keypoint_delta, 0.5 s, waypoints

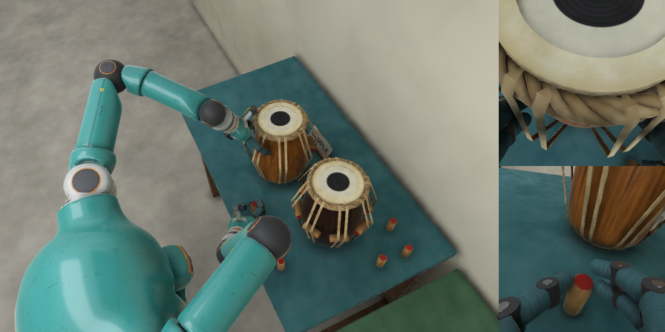R -64 1099 625, 26 39 88, 95 -28 -15, 17, tips 0 -18 145, 12 16 146, -12 18 147. L -38 953 777, 49 83 26, 47 0 -88, 98, tips 0 58 146, 12 -54 147, -12 -58 146. Base. Camera 1919, -6 81 58, 100 7 0

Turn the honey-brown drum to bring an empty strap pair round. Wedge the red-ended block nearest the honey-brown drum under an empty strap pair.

R499490500518494497485504502t500518493i500487496m500484494 L500501500491499516510499481t500485501i500517500m500513501 B500500500
